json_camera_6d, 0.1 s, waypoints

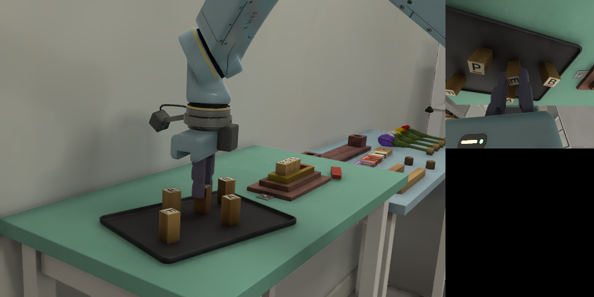R -26 54 756, -5 97 22, 37 -19 91, 18. Camera 268, 5 -97 -22
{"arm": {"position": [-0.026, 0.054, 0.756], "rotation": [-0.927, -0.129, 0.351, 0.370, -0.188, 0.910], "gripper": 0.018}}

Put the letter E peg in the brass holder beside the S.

{"arm": {"position": [-0.026, 0.035, 0.751], "rotation": [-0.928, -0.131, 0.350, 0.370, -0.189, 0.910], "gripper": 0.001}}
